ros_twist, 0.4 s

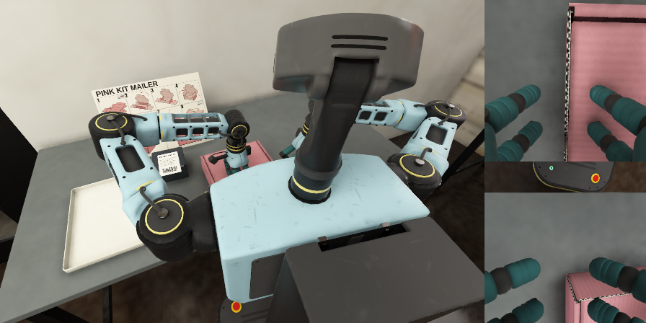R 331 -140 133, -3 17 -98, -19 97 18, 33, tips 19 -25 109, 19 25 110, -19 25 109, -19 -25 109. L 377 58 87, 1 0 -100, 98 19 1, 41, tips 19 28 131, 19 -29 131, -19 -29 131, -19 29 131. Base. Camera -160 160 701, 69 -16 -70, -22 -97 0

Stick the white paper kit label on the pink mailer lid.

right_twist: {linear: {x: -0.002, y: 0.000, z: 0.000}, angular: {x: 0.00, y: 0.00, z: 0.00}}
right_gripper: {position: 0.034}
right_thumb: {thumb_x: 0.000, thumb_y: 0.000, thumb_z: 0.000}
right_index: {index_x: 0.000, index_y: 0.000, index_z: 0.000}
right_middle: {middle_x: 0.000, middle_y: 0.000, middle_z: 0.000}
right_ring: {ring_x: 0.000, ring_y: 0.000, ring_z: 0.000}
left_twist: {linear: {x: 0.100, y: 0.033, z: 0.117}, angular: {x: -0.03, y: -0.49, z: -0.21}}
left_gripper: {position: 0.005}
left_thumb: {thumb_x: 0.000, thumb_y: -0.023, thumb_z: -0.005}
left_index: {index_x: 0.000, index_y: 0.029, index_z: -0.007}
left_middle: {middle_x: 0.000, middle_y: 0.029, middle_z: -0.007}
left_ring: {ring_x: 0.000, ring_y: -0.030, ring_z: -0.008}
cmd_vel: {linear: {x: 0.000, y: 0.000}, angular: {z: 0.000}}
